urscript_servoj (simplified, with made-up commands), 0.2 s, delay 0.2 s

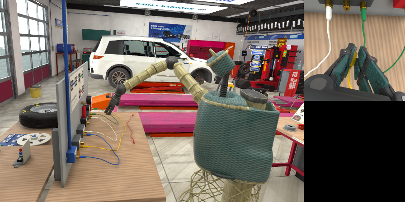R joints 137 33 23 96 109 36 44, 894 -329 141, 47 -1 -88, -3 -100 0, 12. Torso joints 516. Base. Camera 359 1366 725, 10 -96 -26, -99 -11 6
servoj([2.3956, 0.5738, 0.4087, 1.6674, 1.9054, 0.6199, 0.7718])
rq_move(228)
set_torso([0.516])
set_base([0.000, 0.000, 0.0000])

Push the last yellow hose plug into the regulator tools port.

servoj([2.2704, 0.6311, 0.5686, 1.5597, 1.9796, 0.6518, 0.4106])
rq_move(255)
set_base([0.000, 0.000, -0.0003])
